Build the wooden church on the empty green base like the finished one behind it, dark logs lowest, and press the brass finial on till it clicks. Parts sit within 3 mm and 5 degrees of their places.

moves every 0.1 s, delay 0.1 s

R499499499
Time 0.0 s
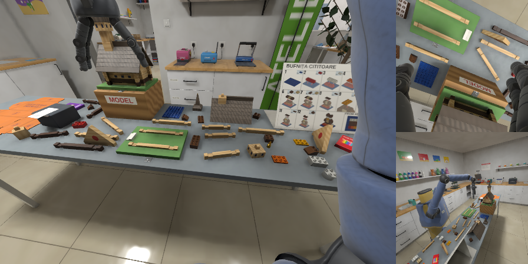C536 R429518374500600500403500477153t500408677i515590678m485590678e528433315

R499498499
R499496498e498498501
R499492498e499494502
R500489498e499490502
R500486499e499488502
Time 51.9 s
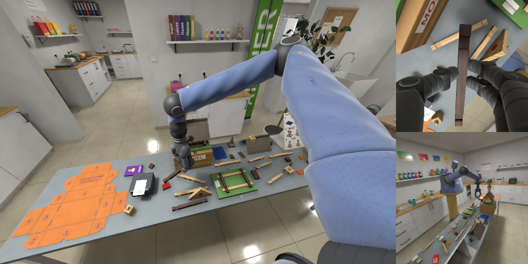C536 R479642366502600497568496427010t500484676i515516678m485516678e574515379

R507521505500505499500e505515503
R503520502500504500500
R500511500
R500503498
hold
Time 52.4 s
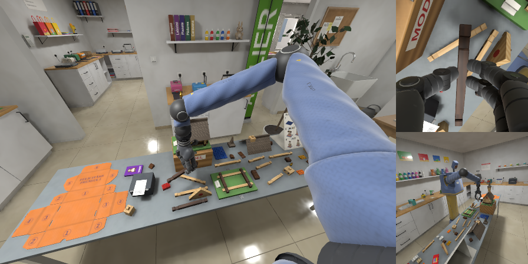C536 R482651368502600496562496422010t500484676i515516678m485516678e578521379

hold
hold
hold
R499499500
R498499500
hold
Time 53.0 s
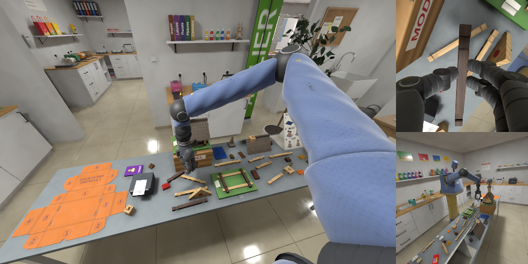C536 R482651368502600496562496422010t500484676i515516678m485516678e578521380

hold
hold
B500497496
B500487485
B500474471
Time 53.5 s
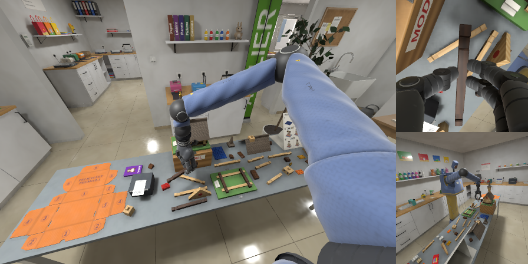C536 R482651368502600496562496422010t500484676i515516678m485516678e578521380

B500465459
B500461455
B500464458
B500473469
R494498497 B500486483
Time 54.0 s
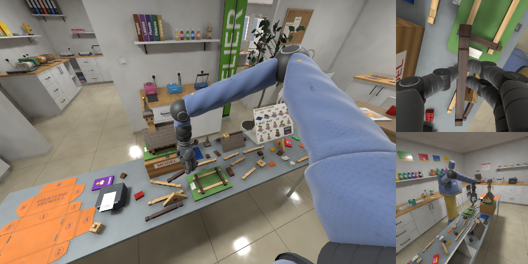C537 R481651368502600496562496422010t500484676i515516678m485516678e573521380

hold
hold
hold
hold
Rt500525488i500478490m500478490
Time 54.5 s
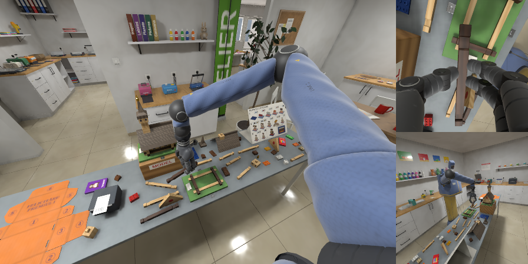C536 R482651368502600496562496422010t500484676i515516678m485516678e578521380

hold
hold
hold
hold
hold
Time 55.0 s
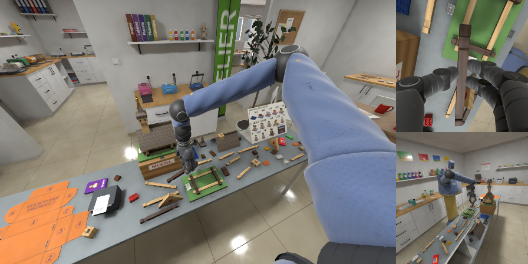C536 R482651368502600496562496422010t500484676i515516678m485516678e578521380

R507503502500501500500
R514509506500503500500
R524516512500506500500
R532521516500508500500
R539526519500511500500e537520494
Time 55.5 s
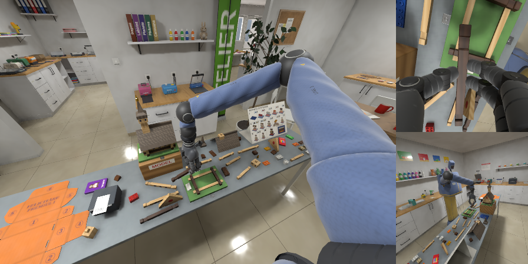C536 R490656372502600496557496418010t500484676i515516678m485516678e584524379

R541528520501513500500e539519492
R538527519501512500500
R533524516501509499500
R522520510500506499500
R511515506501504500500
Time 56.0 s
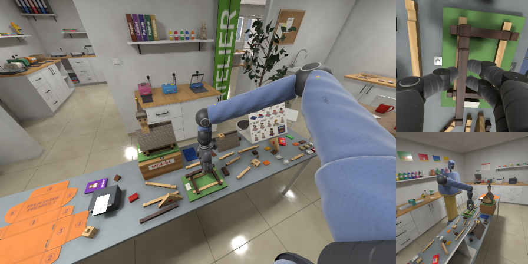C536 R509670382502600496541495409010t500484676i515516678m485516678e601534376

R503508502
hold
hold
hold
hold
hold
